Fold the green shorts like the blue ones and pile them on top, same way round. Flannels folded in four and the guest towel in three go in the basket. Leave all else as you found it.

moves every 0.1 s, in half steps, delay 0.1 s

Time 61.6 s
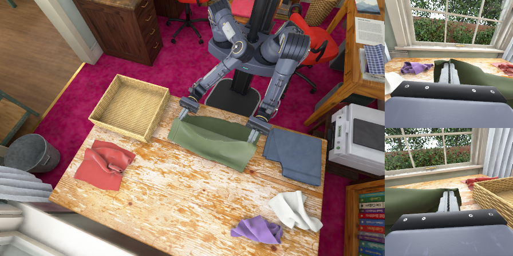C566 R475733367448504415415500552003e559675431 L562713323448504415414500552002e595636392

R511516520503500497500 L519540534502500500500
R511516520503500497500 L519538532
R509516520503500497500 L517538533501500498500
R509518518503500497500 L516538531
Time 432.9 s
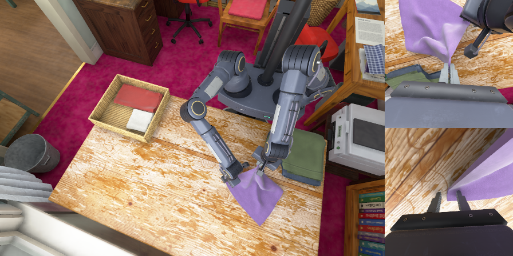C566 R541767290503600495553494415038e497671346 L574729302500600500423500564003e585618359

R502506500
R502506500500500500495
R502508500
R502508500500500500496
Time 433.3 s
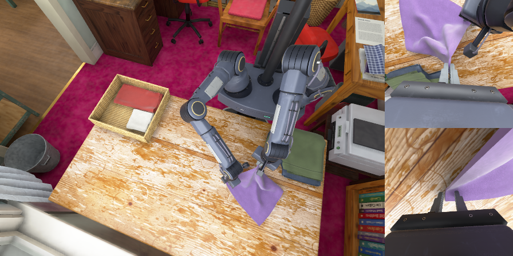C566 R541767289503600495553494416028e497672346 L574729302500600500423500564003e585618359

R503506497
R503506497498500500494
R503506497
R503506497498500500495
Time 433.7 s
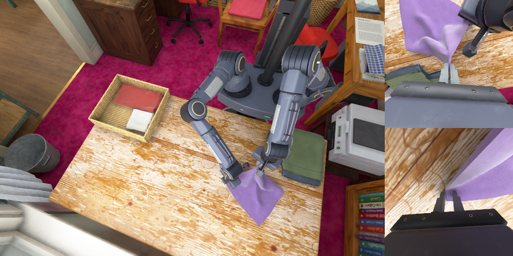C566 R541767288504600494553493416018e497672346 L574729302500600500423500564003e585618359

R503506497498500499500
R503506497498500499493
R503506497495500497493
R503508497495500497500
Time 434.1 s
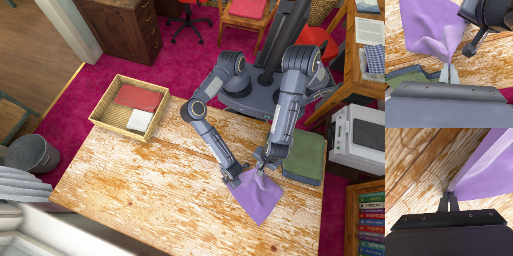C566 R542767287505600492553490416005e497672346 L574729302500600500423500564003e585618359

R503506497493500498500
R503506497491500496500
R503506497488500493495
R503506497490500492500
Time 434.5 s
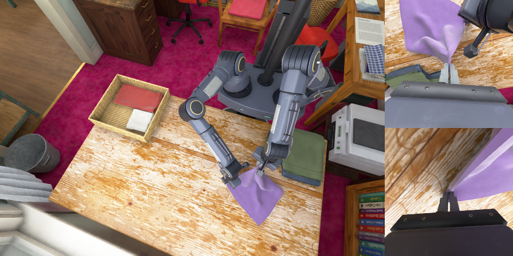C566 R543767286509598485552483417003e495672348 L574729302500600500423500564003e585618359

hold
hold
hold
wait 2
R497494495500498502500 L500492502
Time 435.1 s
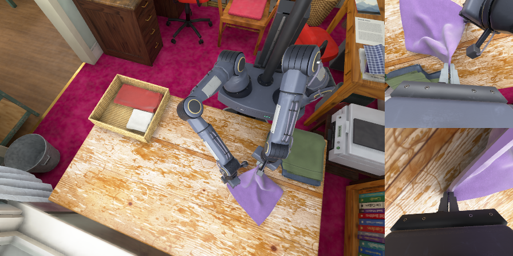C566 R543767286511598483552480417003e494672348 L574728302500600500423500564003e585618359

R491480490 L500482502
R489470488503496503500 L500478502
R489468488 L499478504
R489468488503496503500 L499480504
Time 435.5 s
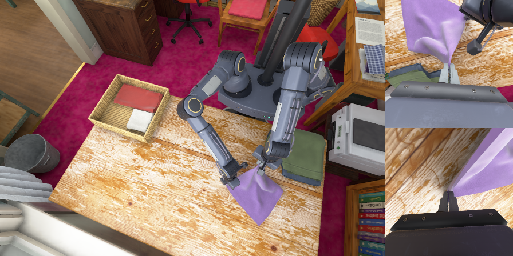C566 R541763284510598485554482418003e494670348 L574725302500600500423500564003e586616361

R487468489503496503500 L499480504499502502500
R485466489503498503500 L497480505
R483464492503498503500 L496480507500502500500
R483464492503496503500 L496480507
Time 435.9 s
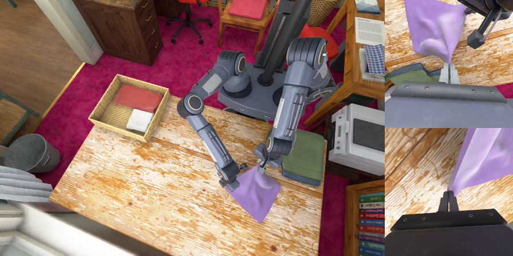C566 R538755281508599488556485418003e494666349 L573720303499600500424500565003e588614363

R483462492502496501500e499490502 L496480507
R483460492502496501500 L496480507
R484460494503496503500 L494480508
R484458494503494503500 L492478508
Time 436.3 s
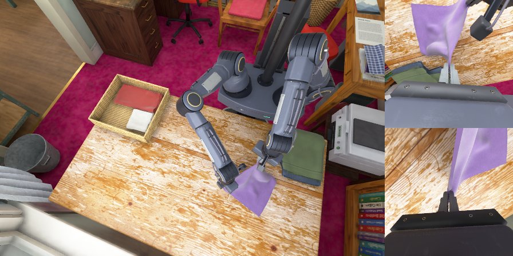C566 R534747279507599490558488420003e494663350 L572716304500600500424500565003e589613366

R482456494503492503500 L490480509
R478450495505490503500 L485478512500496500500e497498519
R478446495505488503500 L481478515500494500500e494498524
R476442496503488503500 L474476519500494502500e496498524
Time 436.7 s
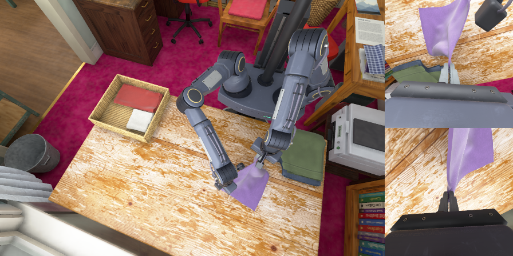C566 R529737278505600493563491423003e494659350 L569711306500600500423500564003e589612369

R474440496503488503500 L470478522500494502500
R474440496503488505500 L469478522500494500500
R474440496503488505500 L465478523500492500500
R476442496503488503500e506486500 L465478525500492500500
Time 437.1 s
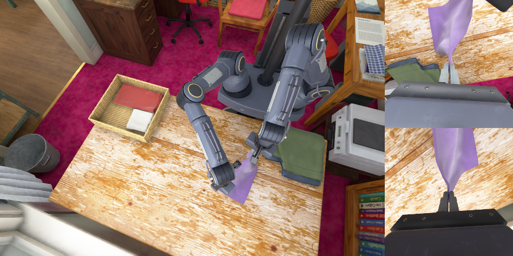C566 R524724277503600495570495429003e495654352 L562706310500600500421500561003e588611374

R474444496503488503500 L464480528500494500500
R475452500503488503500 L464484528500494500500
R479456499503488503500 L462486530500494502500
R482466501503488503500 L466490529500494502500
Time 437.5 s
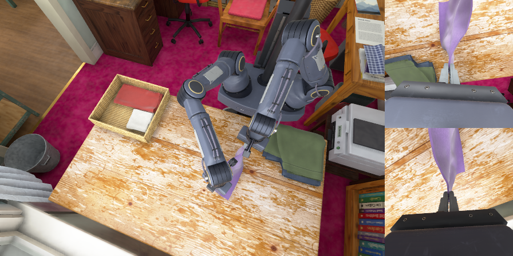C566 R518712276501600498576497435003e496650352 L554702316500600500418500557003e587612379

R484474502503488503500 L468492529500492500500
R484480504502488501500 L470494528500492500500e487512524
R485480508500488502500 L471496532500492502500
R486482512500488502500 L471498532500490502500
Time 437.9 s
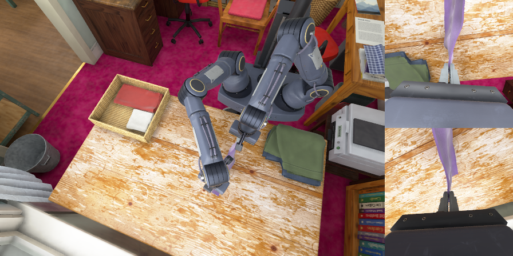C566 R514706276500600499581500442003e497648352 L547700321500600500415500553003e585614384

R487482516500488500500 L471496534500490500500
R488484517500488500500 L471496534500490500500
R486484520500488500500 L470496536500490500500
R489486523500488500500 L470498536500492500500
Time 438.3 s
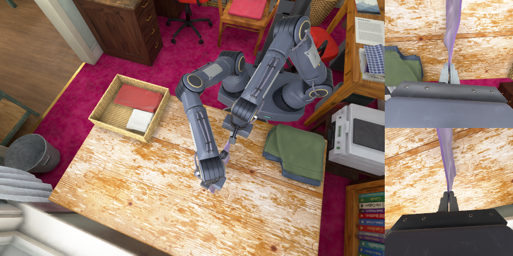C566 R511702279500600499586500449003e495646355 L540699328500600500411500546003e583615389

R490488525500488500500 L470498538500492502500
R491488529500488500500 L471498540500490502500
R489490532500488500500 L473500542500490500500e490514527
R492492533500488500500 L471500542500492500500
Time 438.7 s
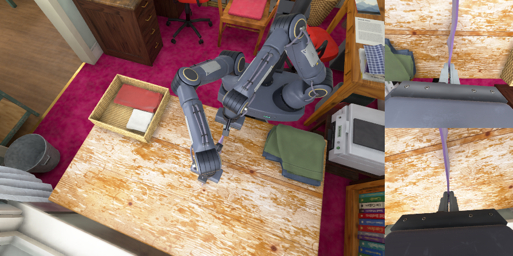C566 R508700284500600499590500457003e491643360 L533698337499600500409499540003e582617394

R492494535500488500500 L470500543500492500500
R494496534502488501500 L471500542500490500500
R494498534502490501500 L475500541500492502500
R498500523500494500500 L486500528500494502500
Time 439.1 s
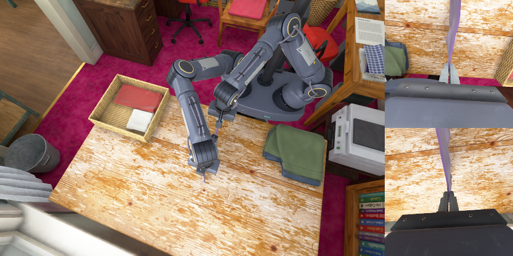C566 R506698291500600500594500465003e487640367 L526698345500600500406500534003e580620399

Re491504506 L497500511
hold
L502502500
hold
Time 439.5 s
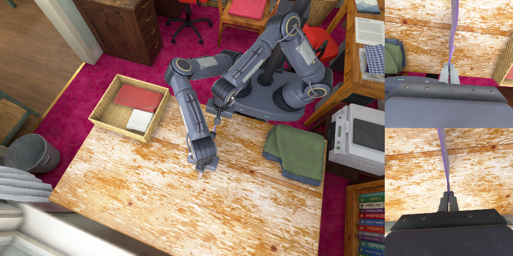C566 R505698293500600499594500466003e485640369 L525698347499600500406499533003e580620401

hold
hold
hold
B499499500
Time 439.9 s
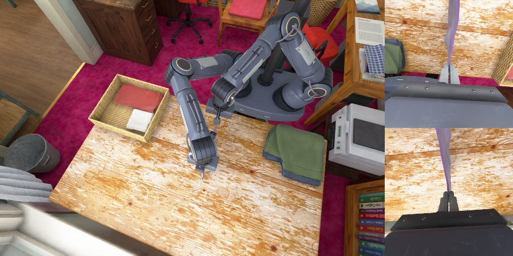C566 R505698293500600499594500466003e485640369 L524698348499600500406499533003e580621401

B493494500
B484487500
B475479499
B467472499
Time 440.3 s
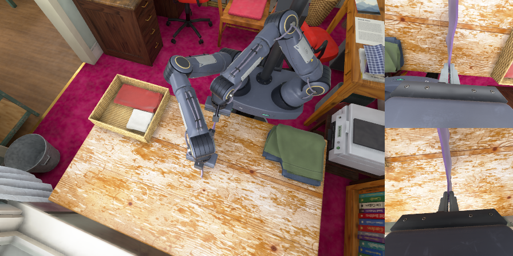C566 R504699298500600500594500466003e484640373 L523698353499600500406499533003e579621404

B461466499
B455461499
B451459498
B449458498
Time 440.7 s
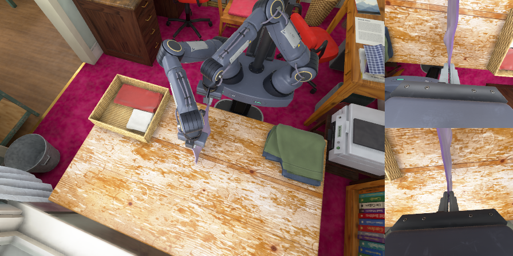C566 R495698320500600499594500466003e476640393 L514698375499600500406499533003e571620424

B449457498
B452459499
B455462499
B460466499
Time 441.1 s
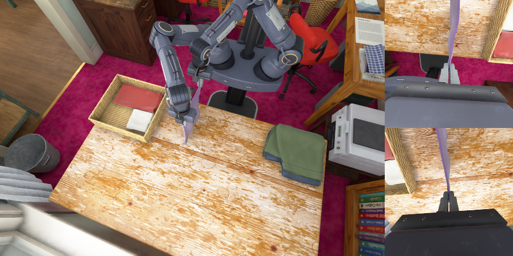C566 R484698346500600499594500465003e466640419 L504698401499600500406499534003e561621450

L504500499500500500500 B466471498
B475478499
L504502499 B484486499
B493495500
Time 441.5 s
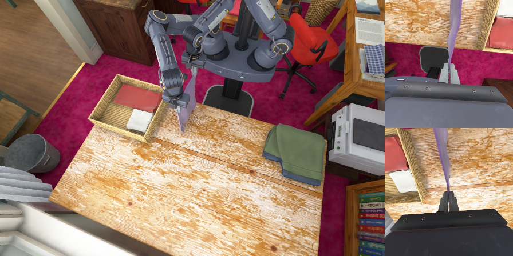C566 R478698363500600499594500465003e459640437 L497698417500600500406500534003e554621468

hold
hold
hold
hold
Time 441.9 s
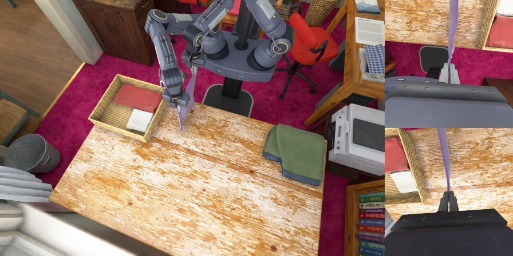C566 R478699363500600500594500465003e459640439 L498698417499600500406499534003e554621470

hold
hold
hold
hold
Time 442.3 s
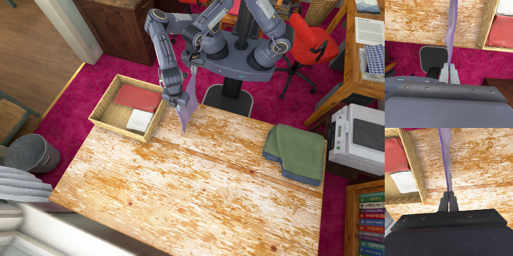C566 R478698364500600499594500465003e458640440 L498698418500600500406500534003e554621470

hold
hold
hold
hold
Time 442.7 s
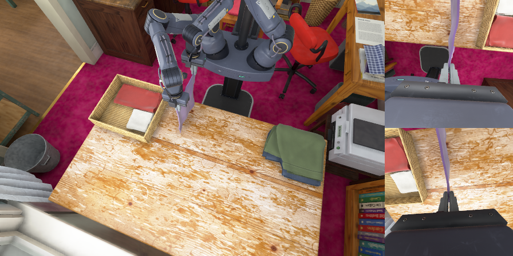C566 R478698364500600499594500465003e459640440 L498698418500600500406500534003e554621470

hold
hold
hold
hold
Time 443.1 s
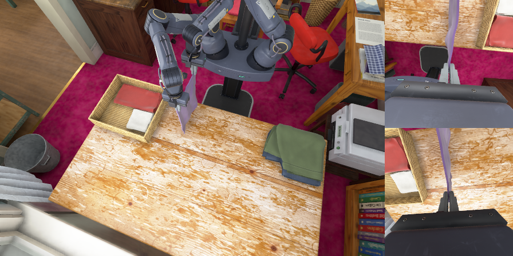C566 R478698364500600499594500465003e459640440 L498698418500600500406500534003e554621470

hold
hold
hold
hold
